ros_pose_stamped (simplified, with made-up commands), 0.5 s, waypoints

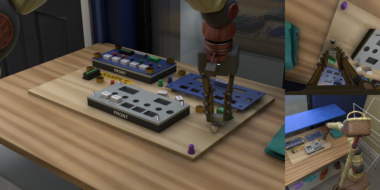R 713 170 52, 11 8 -99, -64 77 -1, 26. Base. Camera -6 -603 589, 49 76 -42, 83 -55 -3
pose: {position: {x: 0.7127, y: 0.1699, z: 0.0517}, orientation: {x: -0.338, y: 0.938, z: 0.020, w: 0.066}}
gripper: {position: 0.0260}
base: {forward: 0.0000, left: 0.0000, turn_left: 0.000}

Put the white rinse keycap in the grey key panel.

pose: {position: {x: 0.6464, y: 0.2376, z: 0.0817}, orientation: {x: -0.248, y: 0.968, z: -0.005, w: 0.040}}
gripper: {position: 0.0203}
